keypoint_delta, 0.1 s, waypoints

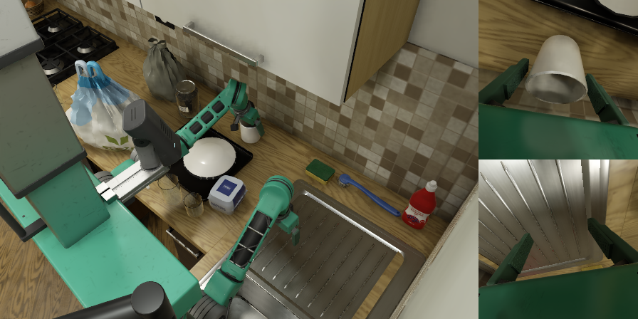R 87 1155 669, 10 99 10, -70 0 71, 104. L -5 1170 1156, 21 95 24, -75 0 66, 104. Base. Camera 1236, -3 76 64, 100 4 0

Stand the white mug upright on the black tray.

R500500501500500498499500498 L499503499503498503503498502 B500499500
